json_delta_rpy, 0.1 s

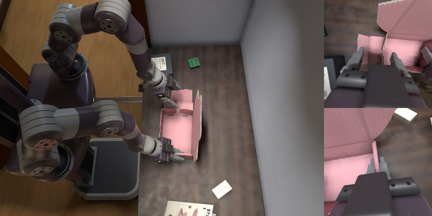R 476 -107 30, 73 -8 -67, -8 -100 4, 14. L 462 129 116, 48 -7 -87, -15 -99 0, 79. Base. Camera 468 -394 1119, -6 43 -90, 100 1 -6

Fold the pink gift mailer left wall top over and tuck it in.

{"right": {"grip": 0.06}, "left": {"position": {"x": 2.6, "y": 8.1, "z": -1.1}, "rotation": {"roll": -4.1, "pitch": -1.0, "yaw": 1.0}, "grip": 0.88}}
